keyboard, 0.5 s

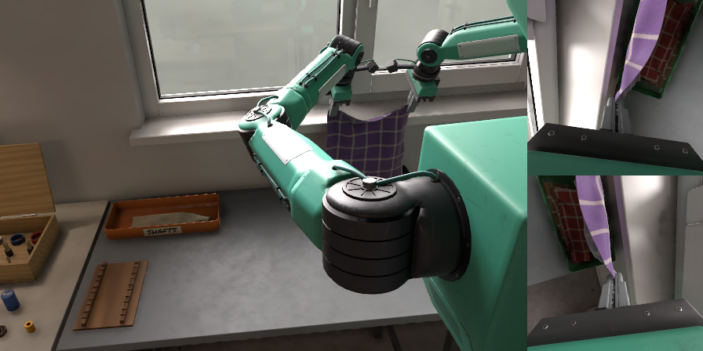R 403 515 1185, -6 92 38, -8 -38 92, 2. L 177 513 1176, -6 92 38, 9 39 -92, 2. Base. Camera 829, -2 52 85, 100 4 0

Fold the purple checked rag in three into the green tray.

R> d1 f1 x1 L> f1 s1 x2
